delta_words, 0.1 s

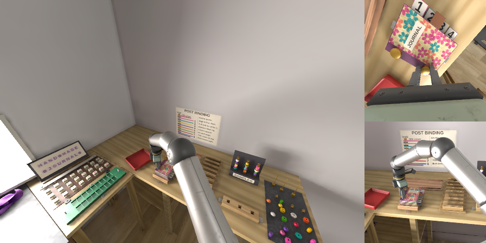R -165 661 612, 0 100 0, 17 0 -99, 23. Base. Camera 737, 0 46 89, 100 0 0

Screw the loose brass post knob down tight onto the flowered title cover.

R down 2 cw 27 close 5 B500500500
